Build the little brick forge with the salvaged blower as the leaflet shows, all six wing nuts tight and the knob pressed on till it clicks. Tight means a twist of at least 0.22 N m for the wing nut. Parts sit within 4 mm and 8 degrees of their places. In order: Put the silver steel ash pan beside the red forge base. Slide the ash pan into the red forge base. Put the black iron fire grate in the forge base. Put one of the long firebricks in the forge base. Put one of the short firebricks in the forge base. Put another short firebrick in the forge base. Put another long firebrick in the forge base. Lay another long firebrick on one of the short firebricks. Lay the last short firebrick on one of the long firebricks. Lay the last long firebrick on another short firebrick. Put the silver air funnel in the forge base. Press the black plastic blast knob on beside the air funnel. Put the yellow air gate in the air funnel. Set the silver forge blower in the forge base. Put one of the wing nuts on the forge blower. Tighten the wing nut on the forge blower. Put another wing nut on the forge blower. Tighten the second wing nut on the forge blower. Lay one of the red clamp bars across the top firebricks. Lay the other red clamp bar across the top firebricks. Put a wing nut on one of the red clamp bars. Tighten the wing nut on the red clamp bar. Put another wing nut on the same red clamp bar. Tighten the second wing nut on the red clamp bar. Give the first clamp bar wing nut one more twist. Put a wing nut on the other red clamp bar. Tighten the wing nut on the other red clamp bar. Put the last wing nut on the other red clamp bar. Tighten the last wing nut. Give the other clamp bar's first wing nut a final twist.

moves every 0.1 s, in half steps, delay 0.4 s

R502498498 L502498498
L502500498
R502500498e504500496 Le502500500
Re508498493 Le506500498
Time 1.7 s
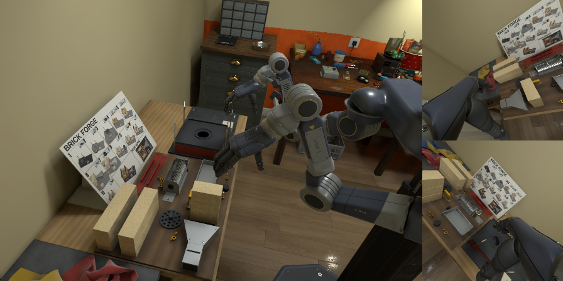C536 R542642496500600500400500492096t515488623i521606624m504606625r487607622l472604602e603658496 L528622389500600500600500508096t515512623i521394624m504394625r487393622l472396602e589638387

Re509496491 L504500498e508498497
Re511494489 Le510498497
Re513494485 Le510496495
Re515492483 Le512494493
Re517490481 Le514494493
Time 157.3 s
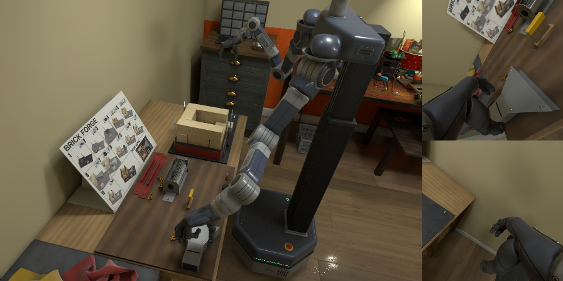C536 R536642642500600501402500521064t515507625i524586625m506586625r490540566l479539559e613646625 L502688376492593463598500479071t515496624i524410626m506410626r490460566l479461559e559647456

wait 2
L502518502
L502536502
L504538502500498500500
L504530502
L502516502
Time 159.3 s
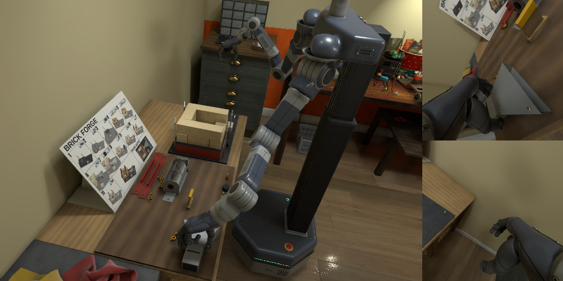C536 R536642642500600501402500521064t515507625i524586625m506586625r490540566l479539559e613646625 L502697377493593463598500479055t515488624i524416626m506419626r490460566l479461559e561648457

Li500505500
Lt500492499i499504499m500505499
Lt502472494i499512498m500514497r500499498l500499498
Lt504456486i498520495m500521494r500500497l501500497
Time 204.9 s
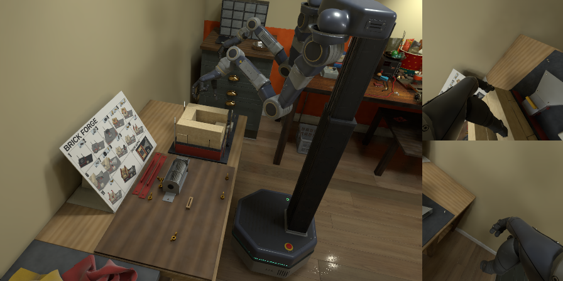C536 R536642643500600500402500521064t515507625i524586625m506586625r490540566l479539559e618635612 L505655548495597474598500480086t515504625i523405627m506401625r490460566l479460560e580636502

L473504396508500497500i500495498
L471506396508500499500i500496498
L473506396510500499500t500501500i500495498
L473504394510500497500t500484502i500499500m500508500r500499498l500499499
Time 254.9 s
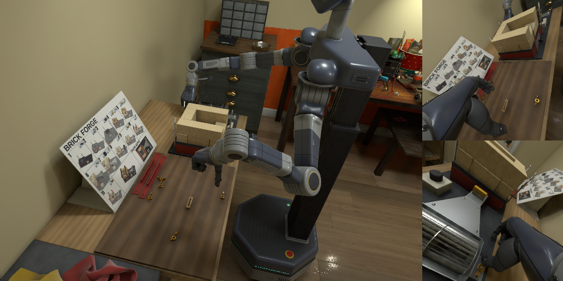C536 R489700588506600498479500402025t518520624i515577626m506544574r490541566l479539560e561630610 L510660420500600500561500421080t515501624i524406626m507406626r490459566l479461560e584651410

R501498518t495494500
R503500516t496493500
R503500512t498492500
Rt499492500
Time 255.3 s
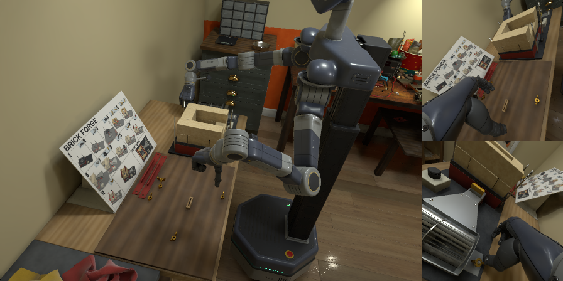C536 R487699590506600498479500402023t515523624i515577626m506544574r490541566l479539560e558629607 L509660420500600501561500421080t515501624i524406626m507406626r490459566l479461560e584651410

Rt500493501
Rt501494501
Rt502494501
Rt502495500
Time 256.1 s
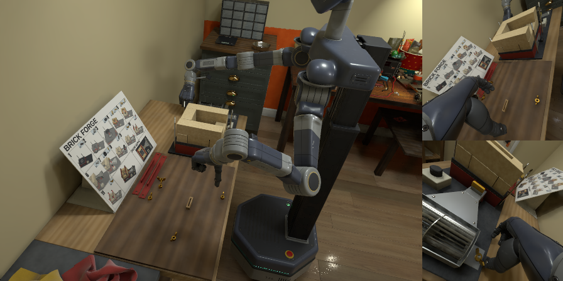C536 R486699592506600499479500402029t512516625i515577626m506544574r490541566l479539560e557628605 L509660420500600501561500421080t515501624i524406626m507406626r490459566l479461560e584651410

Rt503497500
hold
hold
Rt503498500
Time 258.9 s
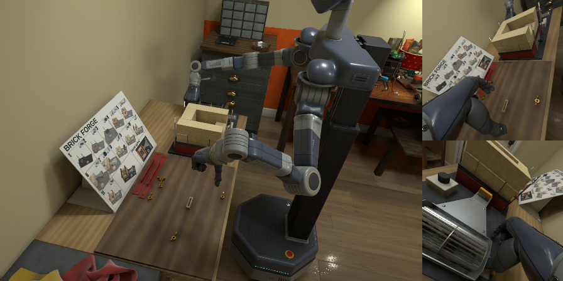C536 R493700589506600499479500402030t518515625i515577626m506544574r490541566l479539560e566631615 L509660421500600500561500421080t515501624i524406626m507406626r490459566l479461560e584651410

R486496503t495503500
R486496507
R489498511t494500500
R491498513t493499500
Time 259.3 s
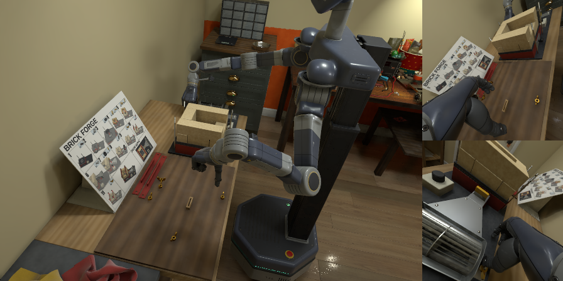C536 R490700588506600499479500402027t519519624i515577626m506544574r490541566l479539560e563631612 L509660420500600500561500421080t515501624i524406626m507406626r490459566l479461560e584651410

R495498514t493497500
R499500516t494495500
R501500518t495494500
R505500520t497493500
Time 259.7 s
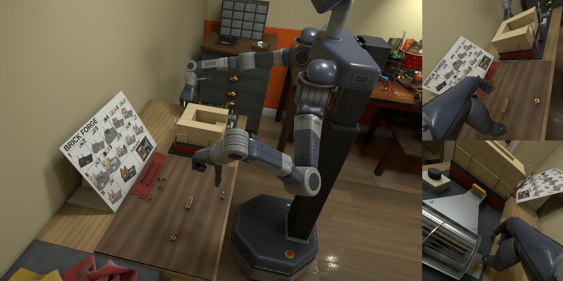C536 R487700589506600498479500402023t517522624i515577626m506544574r490541566l479539560e559629608 L509660420500600501561500421080t515501624i524406626m507406626r490459566l479461560e584651410

R509500519t498492500
R511500517t499492501
R515498513t500492501
R519498511t502493501
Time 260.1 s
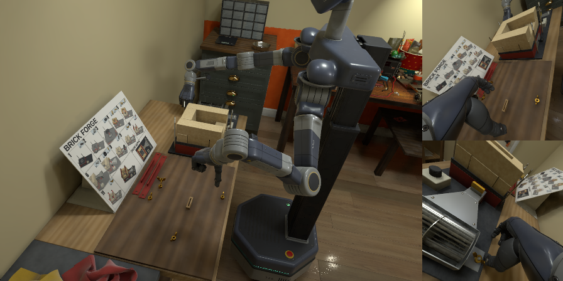C536 R486700592506600498479500402024t512522624i515577626m506544574r490541566l479539560e557628605 L509660420500600501561500421080t515501624i524406626m507406626r490459566l479461560e584651410

R519500509t503495500
R518500505t504496500
R520500501t505497500
R520500499t506498501
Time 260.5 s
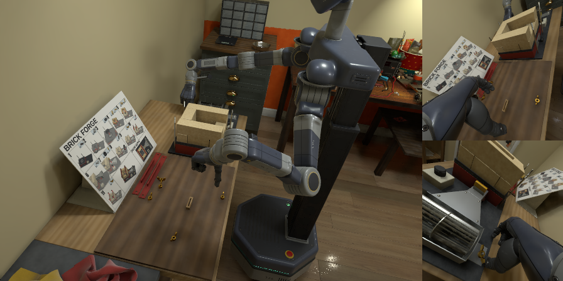C536 R488700594505600499479500402029t510516624i515577626m506544574r490541566l479539560e559629608 L509660420500600501561500421080t515501624i524406626m507406626r490459566l479461560e584651410

R518498495t506499501
R515498491t506501500e511500511
R513500489t506503500e509498509
R509500487t505504500
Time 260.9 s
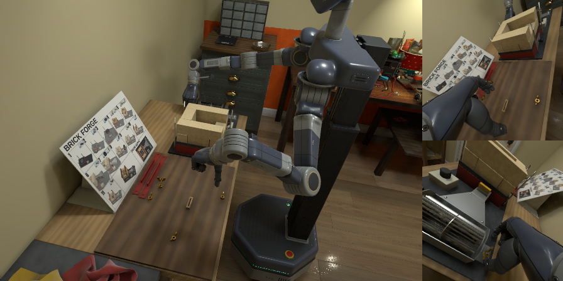C536 R491700595505600499479500402032t511513624i515577626m506544574r490541566l479539560e563630613 L509660420500600501561500421080t515501624i524406626m507406626r490459566l479461560e584651410

R505498486t504505500
R503498488t503506500
Rt503507500
hold
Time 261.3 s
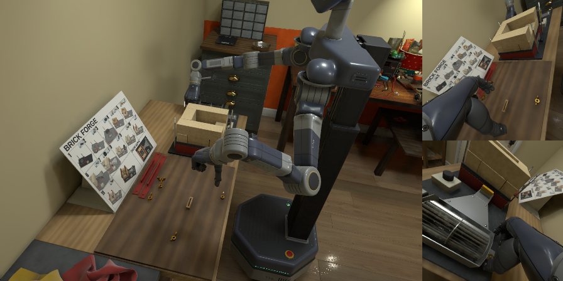C536 R494700593506600499479500402034t515512625i515577626m506544574r490541566l479539560e566631616 L509660420500600500561500421080t515501624i524406626m507406626r490459566l479461560e584651410

Rt501508499
hold
Rt500507499
Rt500506499
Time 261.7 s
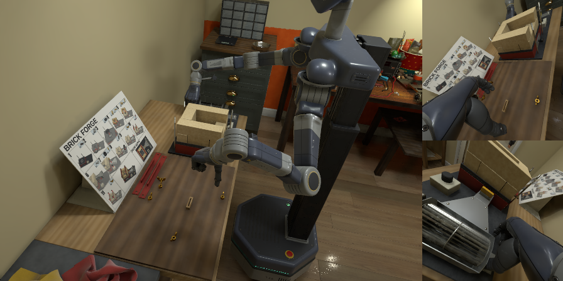C536 R494700592506600499479500402032t517514625i515577626m506544574r490541566l479539560e567631616 L509660421500600500561500421080t515501624i524406626m507406626r490459566l479461560e584651410

Rt499506499
hold
hold
Rt499504500
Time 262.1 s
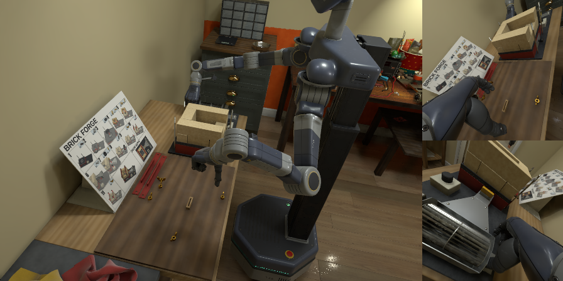C536 R494700592506600499479500402029t517517624i515577626m506544574r490541566l479539560e567631616 L509660421500600500561500421080t515501624i524406626m507406626r490459566l479461560e584651410

hold
R500496496t498504500
R497496492
R493498488
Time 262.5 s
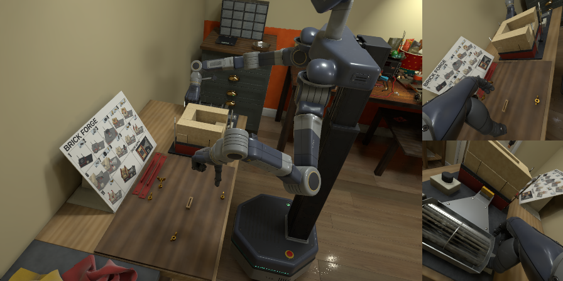C536 R494700592506600499479500402028t516518624i515577626m506544574r490541566l479539560e567631616 L509660420500600500561500421080t515501624i524406626m507406626r490459566l479461560e584651410

R491498487
R489496489t498505499
R487498491t497506499
R489498491t496507499
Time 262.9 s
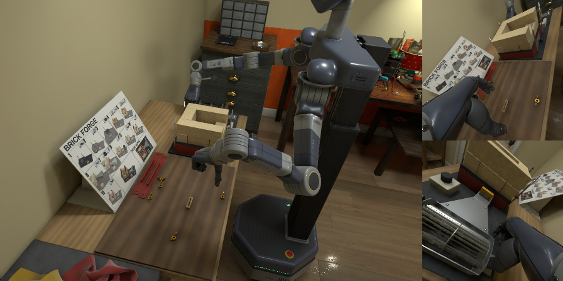C536 R494700591506600499479500402029t516516625i515577626m506544574r490541566l479539560e567631616 L509660421500600500561500421080t515501624i524406626m507406626r490459566l479461560e584651410

R491496493t494508499
Rt493510499
Rt492510499
Rt491511498
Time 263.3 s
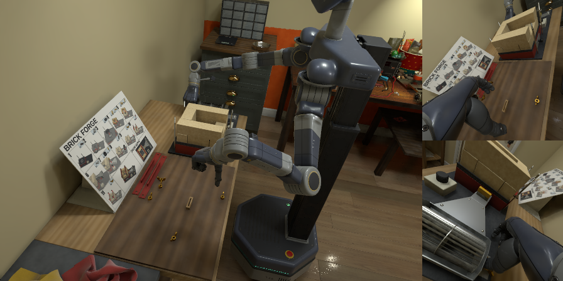C536 R492700589506600499479500402032t519514625i515577626m506544574r490541566l479539560e565631614 L510660421500600500561500421080t515501624i524406626m507406626r490459566l479461560e584651410

Rt490512498
R494496494
R487496493t489512498
R481496491t489513498
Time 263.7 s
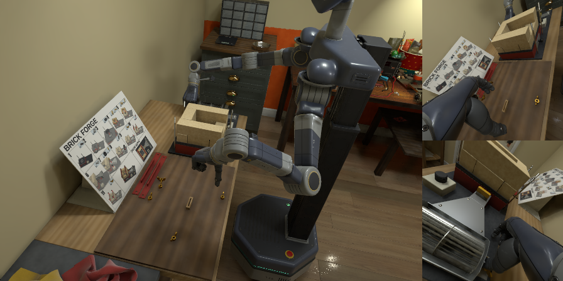C536 R492700589506600499478500402032t519514625i515577626m506544574r490541566l479539560e564631613 L510660421500600500561500421080t515501624i524406626m507406626r490459566l479461560e584651410

R478496493
R478494495t485514497
R482494495t482515497
hold
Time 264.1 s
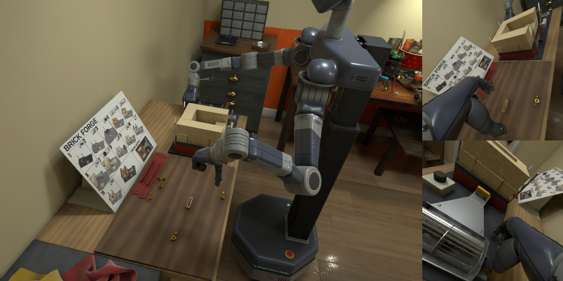C536 R491700589507600499478500402031t520514625i515577626m506544574r490541566l479539560e564631613 L510660421500600500561500421080t515501624i524406626m507406626r490459566l479461560e584651410

Rt479516496
Rt477516496
R490496497t476517496
R498496498t476517495
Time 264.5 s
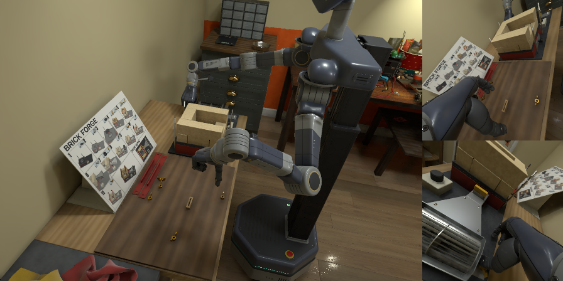C536 R490700589508600499478500403031t524514625i515577626m506544574r490541566l479539560e561630609 L510660421500600500561500421080t515501624i524406626m507406626r490459566l479461560e584651410

R504494500t476517495
R504484500t477516495
R502472500t479515495
R498456498t481513495
R494452496t484511495
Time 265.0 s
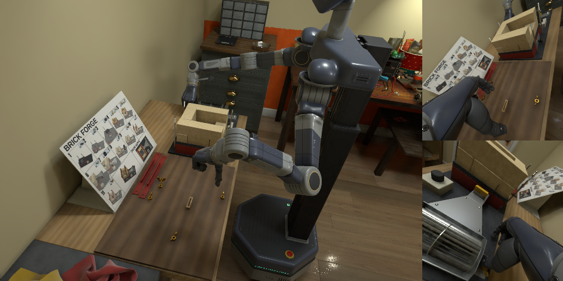C536 R491700589507600499477500403029t521516625i515577626m506544574r490541566l479539560e562630611 L510660421500600500561500421080t515501624i524406626m507406626r490459566l479461560e584651410

R500476498t502497501
Rt513488504
R504498502t515488504
Rt510492502
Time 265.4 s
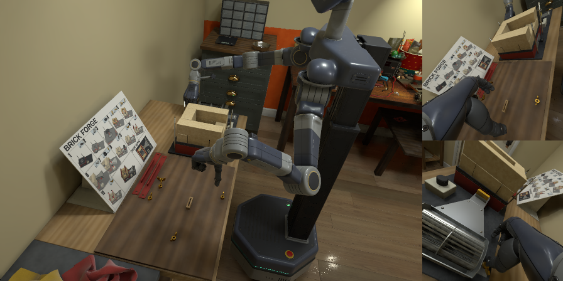C536 R492696590506600498478499402018t503527622i515577626m506544574r490541566l479539560e566630616 L509660421500600500561500421080t515501624i524406626m507406626r490459566l479461560e584651410

Rt505496501
hold
hold
R502498502
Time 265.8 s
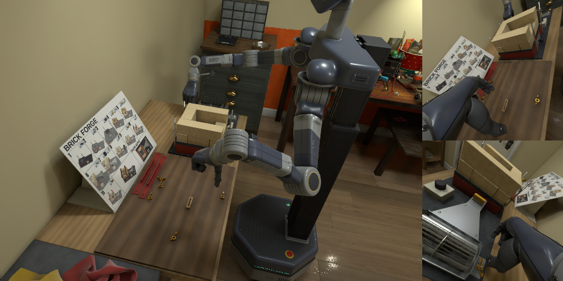C536 R491693589506600499479500402025t510521623i515577626m506544574r490541566l479539560e566629616 L509660420500600501561500421080t515501624i524406626m507406626r490459566l479461560e584651410

hold
hold
R502500500
Le511486485
Le526466468
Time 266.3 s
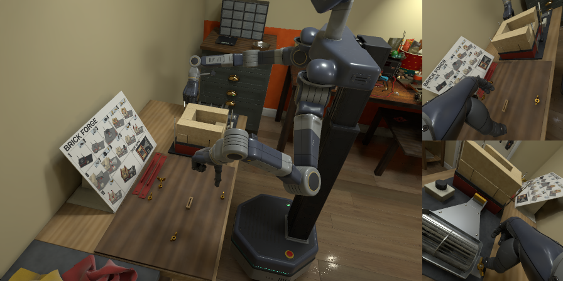C536 R492693590506600499479500402029t515517624i515577626m506544574r490541566l479539560e566629616 L509660420500600501561500421080t515501624i524406626m507406626r490459566l479461560e584651410

Le532454462
Le532448462
Le530442462
Le528440466
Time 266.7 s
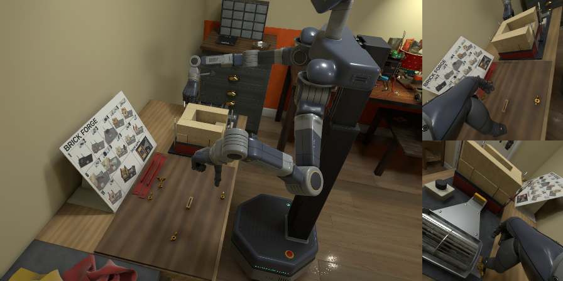C536 R491693590506600499479500402029t515517624i515577626m506544574r490541566l479539560e566629616 L509660421500600500561500421080t515501624i524406626m507406626r490459566l479461560e585650409

Le524436468
Le520434473
Le516434477
hold
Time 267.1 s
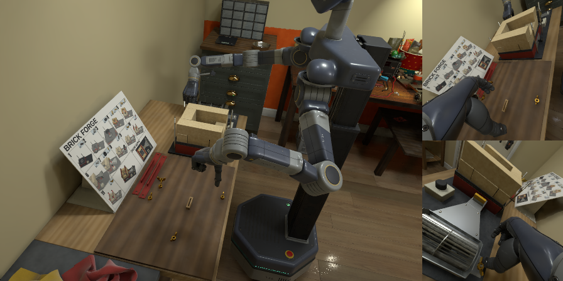C536 R491693590506600499479500402029t515517624i515577626m506544574r490541566l479539560e566629616 L509660420500600500561500421080t515501624i524406626m507406626r490459566l479461560e593639400

hold
hold
Lt500501500i500499500m500502499
Lt500504500i497495500m499518495
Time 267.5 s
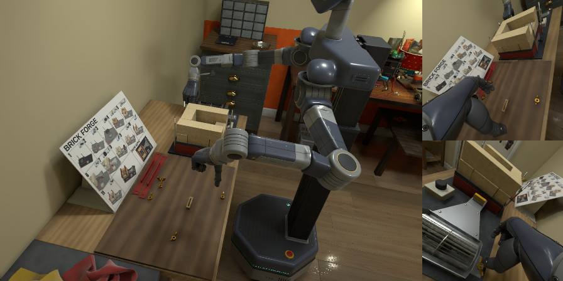C536 R491693590506600499479500402029t515517624i515577626m506544574r490541566l479539560e566629616 L509660420500600500561500421080t515501624i524406626m507406626r490459566l479461560e598624394

Lt500507500i494492499m498537480
Lt500509499i493491498m499545458
Lt500507499i494494498m501530459
Lt500504499m501513474
hold
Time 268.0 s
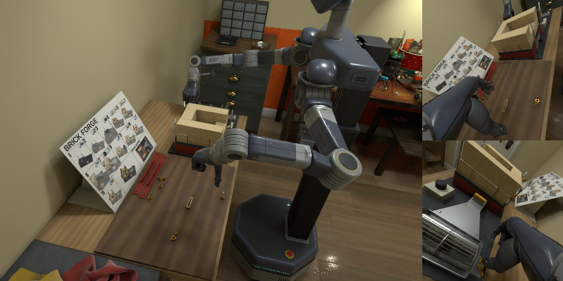C536 R491693590506600499479500402029t515517624i515577626m506544574r490541566l479539560e566629616 L509660420500600501561500421080t515502624i523404626m506411624r490459566l479461560e598623394

Lm500501494
Lt500498501i500501501
R502484502e498486504 L487510509500490500500t500490501i500509501
R502462502 L463528522500478500500t500488501i500512501
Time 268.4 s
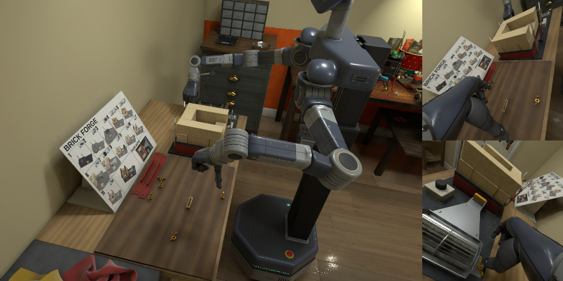C536 R491693590506600499479500402029t515517624i515577626m506544574r490541566l479539560e566629616 L509660420500600501561500421071t515511623i515395624m506455580r490459566l479461560e598623394

R502446502 L448540530500470500500t500487501i500512501e468512504
R504438500 L442544532500468500500i500513500e462510505
R502440500 L440546534498466500500i500513500e460510505
R502450500 L442546534498466502500t500498498i500511500e456510507
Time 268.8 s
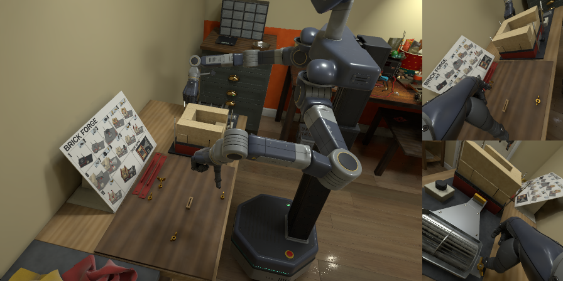C536 R491691590506600499479500402029t515517624i515577626m506544574r490541566l479539560e566628617 L508661421500600501564500423068t515510624i515398625m506456574r490459566l479461560e598624394

R504468502 L442544534500466502500t500493499i500512500
L440544534500464502500t500490499i500512500
R502498502 L438546534498464502500t500489500i500512500
L440546532498466502500t500489500i500511500
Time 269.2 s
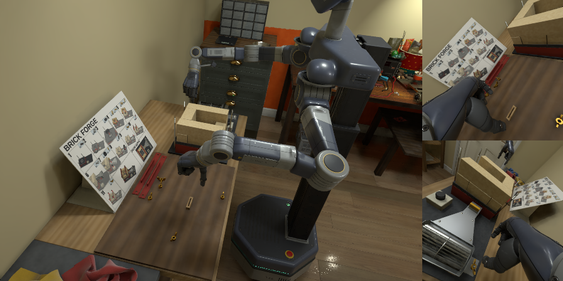C536 R491679590505600499479500402029t515517624i515577626m506544574r490541566l479539560e567622620 L495671428501600500580499440045t515496625i515415625m506456574r490459566l479461560e590626395

L440544532500466502500t500490500i500505500
L442546532500466500500t500490500i500504500e434516532
L448542530498468500500t500490500e438514534
L456534525498474502500t500495499i501509498l500500499e450516533
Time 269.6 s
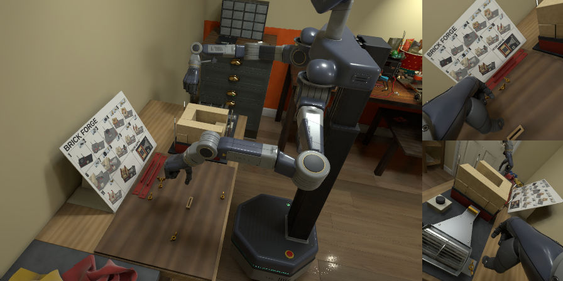C536 R491675590506600499479500402029t515517624i515577626m506544574r490541566l479539560e567620621 L482681435501600501593500463029t515487624i515429625m506457574r490459566l479461560e579629398

L473520516498484502500t500501500i500501500l501500500
Lt500496499i500504499
L502498500500498502500t502481495i503515494m500500498r500500498l500500498
Lt500496500i500498500m501500500r500501500l499500500
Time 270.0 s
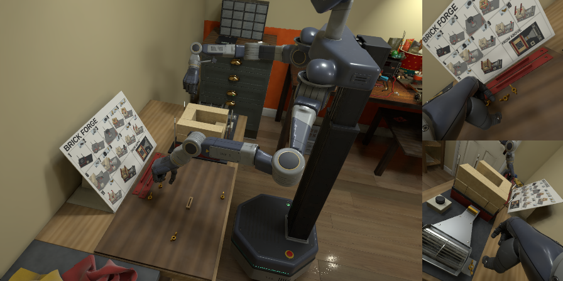C536 R491675590506600499479500402029t515517624i515577626m506544574r490541566l479539560e567620621 L469691442501600501599499487014t515475624i515435626m506457574r490459566l479461560e565633404

Lt500503502i499493502m500500501l500500501
Lt499508503r500500501l500500501
L500500500
L500500498
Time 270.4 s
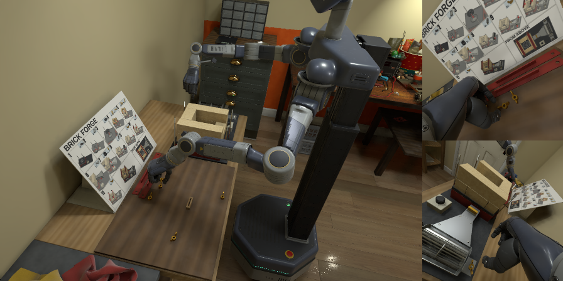C536 R491675590506600499479500402029t515517624i515577626m506544574r490541566l479539560e567620621 L465694444500600500600500494003t515468623i516443624m506456574r490459566l479461559e562634407

hold
hold
L502514500500506500500
L502528498500512500500
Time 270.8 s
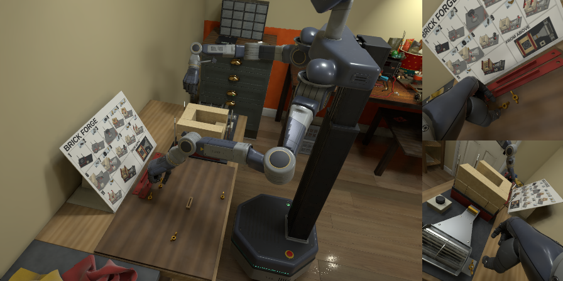C536 R491675590506600499479500402029t515517624i515577626m506544574r490541566l479539560e567620621 L465694444500600500600500494008t515470625i516437626m506456575r490460566l478461560e562635407

L502530498500510500500
L502524498
L502512502500502500500
L502502502
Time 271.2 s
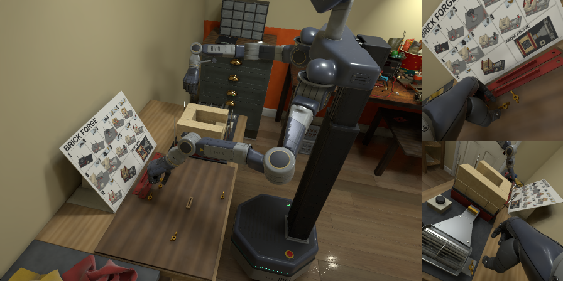C536 R491675590506600499479500402029t515517624i515577626m506544574r490541566l479539560e567620621 L465695443500600500600500492008t515470625i516437626m506456575r490460566l478461560e562635407

hold
hold
Lt500493500i500505500
hold
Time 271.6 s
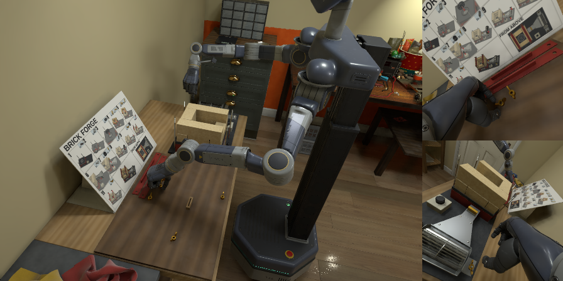C536 R491675590506600499479500402029t515517624i515577626m506544574r490541566l479539560e567620621 L465701443500600500599500488008t515470625i516437626m506456575r490460566l478461560e562637408

Lt500493500i500506500
Lt500494500i501506500
Lt500495500i501506500
Lt500495499i501506499
Lt500495498m500500499
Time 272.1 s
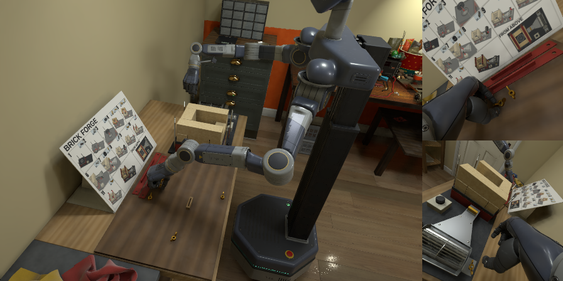C536 R491675590506600499479500402029t515517624i515577626m506544574r490541566l479539560e567620621 L465701443500600500599500487000t515464625i516441626m506456575r490460566l478461560e562637408

Lt501493497i501506497m500500497r500500497l501500497
hold
Lt501492498i501507498m500500497r500500497
Lt500493498m500500497r500500497l500500498
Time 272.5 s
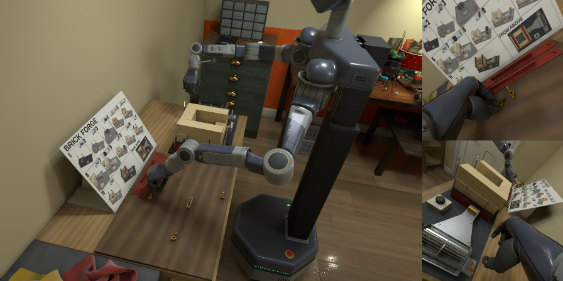C536 R491675590506600499479500402029t515517624i515577626m506544574r490541566l479539560e567620621 L465701443500600500599500487000t515460625i516445626m506456575r490460566l478461560e562637408

L502480500
L502446500m500500497r500499497l500499498e495474488
L502416500e493456480
L502398502m500500497l500499498
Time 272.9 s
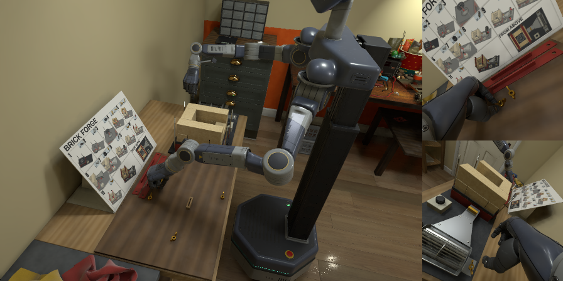C536 R491675590506600499479500402029t515517624i515577626m506544574r490541566l479539560e567620621 L465701443500600500599500487000t515459624i516445626m506456571r490460563l479461557e562637408

L507392508500502500500
L509392515500506500500e489448487
L518398529500512500500e489448489
L527406544500520500500e489456493
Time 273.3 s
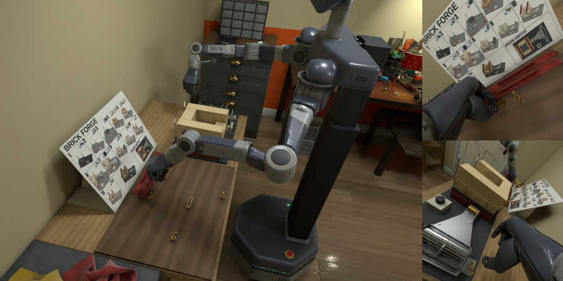C536 R491675590506600499479500402029t515517624i515577626m506544574r490541566l479539560e567620621 L465687443500600500599500487000t515459624i516445626m506456568r490459560l479460554e562632406

L538424562500528500500e492470497
L545446579500534498500e488476501
L550468587500536498500
L550484589500536500500
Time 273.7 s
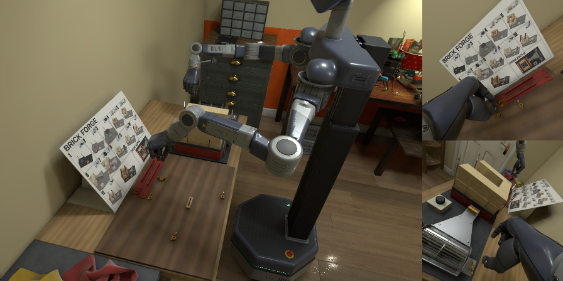C536 R491675590506600499479500402029t515517624i515577626m506544574r490541566l479539560e567620621 L467665448500600500598500481000t515459624i516445626m506456566r490459559l478459553e561621402

L550492589500538500500
L552496587502538500500e477502516
L552498589502538500500t502494498r500499499e473500518
L552498589500538500500e467500522
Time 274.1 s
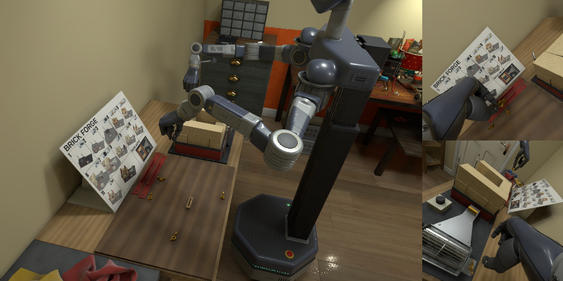C536 R491675590506600499479500402029t515517624i515577626m506544574r490541566l479539560e567620621 L477654465500600499590500457000t515459624i516445626m506456566r490459559l478459553e559616402

L552498589500538498500e462502529
L552498587500536498500e460504533
L552498587502536500500e458502537
L552498587502538500500e457502541
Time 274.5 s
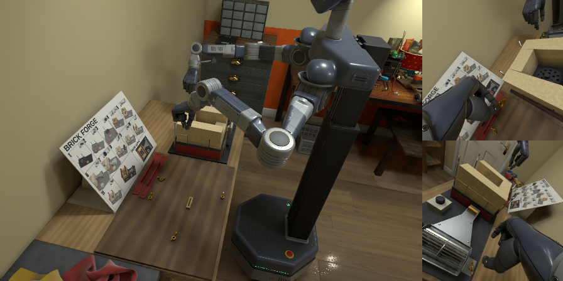C536 R491675590506600499479500402029t515517624i515577626m506544574r490541566l479539560e567620621 L488654484499600500574500432000t515459624i516445626m506456566r490459559l478459553e554616405

L552498587500538500500e453504549
L550498587500538500500e453500551
L552498589502538500500e454498557
L552498587502536500500
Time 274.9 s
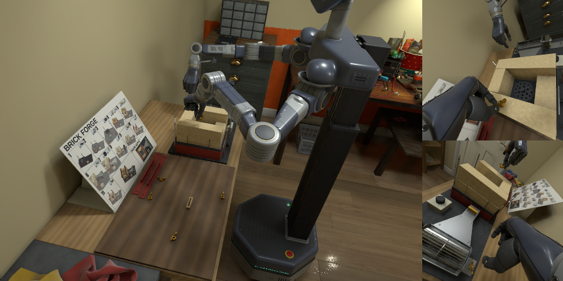C536 R491675590506600499479500402029t515517624i515577626m506544574r490541566l479539560e567620621 L499654504500600500552500414000t515460624i516446626m506456566r490458559l478459553e546617411

L552498587500536500500
L550498587500538500500
L550496587502538500500e463496581
L552496587502536500500e468494584
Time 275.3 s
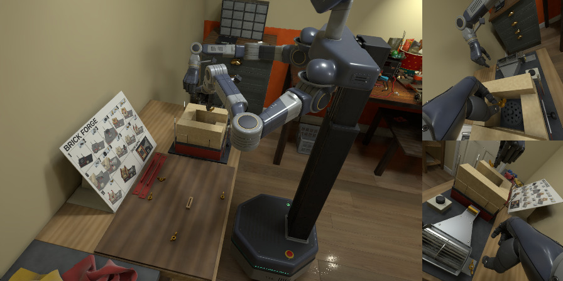C536 R491675590506600499479500402029t515517624i515577626m506544574r490541566l479539560e567620621 L510653524500600500524500403000t515460624i516446626m506456566r490458559l478459553e536616422

L552498587500536500500e472496592
L552498587500538500500e478500598
L552498585502538500500e486500597
L552498585502536500500e494502597
